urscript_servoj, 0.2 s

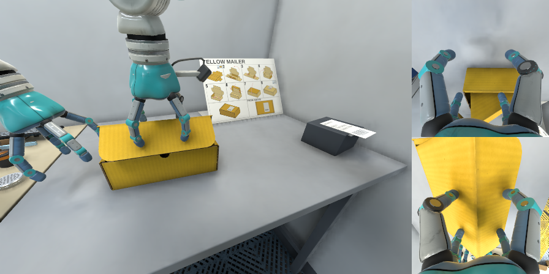R joints 100 10 -88 75 -89 72 116, 445 94 957, 17 5 -98, -86 50 -12, 99, tips 0 -55 123, 57 0 123, 0 57 123, -57 0 123. L joints 43 70 -46 114 -95 73 109, 419 281 908, 8 -30 -95, 50 84 -22, 110, tips 0 62 123, 62 0 123, 0 -61 123, -62 0 123. Torso joints 464. Base. Head 0 29. Camera 168 0 1084, 88 0 -48, 0 -100 0
servoj([1.7527, 0.1714, -1.5363, 1.3118, -1.5553, 1.2571, 2.0189]) # right
rq_move(55) # right
set_thumb([0.000, -0.055, 0.123]) # right
set_index([0.057, 0.000, 0.123]) # right
set_middle([0.000, 0.057, 0.123]) # right
set_ring([-0.057, 0.000, 0.123]) # right
servoj([0.7420, 1.2148, -0.8039, 1.9912, -1.6594, 1.2742, 1.9041]) # left
rq_move(33) # left
set_thumb([0.000, 0.062, 0.123]) # left
set_index([0.062, 0.000, 0.123]) # left
set_middle([0.000, -0.061, 0.123]) # left
set_ring([-0.062, 0.000, 0.123]) # left
set_torso([0.464])
set_base([0.000, 0.000, 0.0000])
set_head([0.0014, 0.5001])

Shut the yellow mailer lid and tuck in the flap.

servoj([1.7597, 0.1337, -1.4865, 1.1570, -1.4376, 1.3548, 1.8765]) # right
set_thumb([0.000, -0.055, 0.124]) # right
set_index([0.057, 0.000, 0.124]) # right
set_middle([0.000, 0.057, 0.124]) # right
servoj([0.7532, 1.2064, -0.8040, 1.9763, -1.6547, 1.2815, 1.8990]) # left
rq_move(34) # left
set_middle([0.000, -0.062, 0.123]) # left
set_ring([-0.061, 0.000, 0.123]) # left
set_base([0.000, 0.000, -0.0004])
set_head([-0.0010, 0.4996])
